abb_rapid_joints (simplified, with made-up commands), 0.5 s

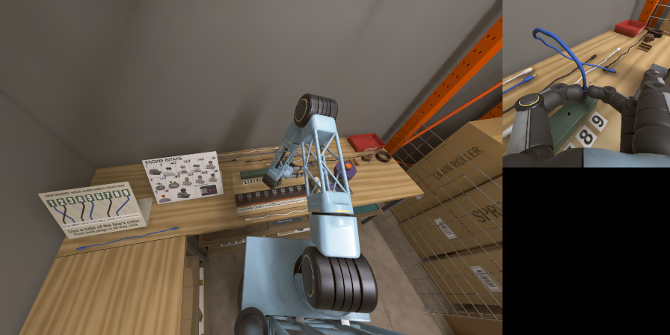R joints 0 69 15 116 45 -82 82, 746 -36 96, 75 -56 -36, -60 -80 0, 6, tips 0 -18 158, 30 106 172, 0 11 160, -30 95 176. Torso joints 661. Base. Head 3 53. Camera 14 207 1004, 60 3 -80, 5 -100 0
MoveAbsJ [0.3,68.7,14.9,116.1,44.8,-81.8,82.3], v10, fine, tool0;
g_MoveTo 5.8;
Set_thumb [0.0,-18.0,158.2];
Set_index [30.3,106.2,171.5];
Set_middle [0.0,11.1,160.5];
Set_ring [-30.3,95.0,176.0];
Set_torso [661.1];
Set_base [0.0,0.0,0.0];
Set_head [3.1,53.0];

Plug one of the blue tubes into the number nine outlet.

MoveAbsJ [0.2,69.2,14.8,115.8,44.6,-81.8,82.4], v10, fine, tool0;
g_MoveTo 0.0;
Set_thumb [0.0,-1.6,147.2];
Set_index [30.3,107.7,170.8];
Set_middle [0.0,-12.6,144.4];
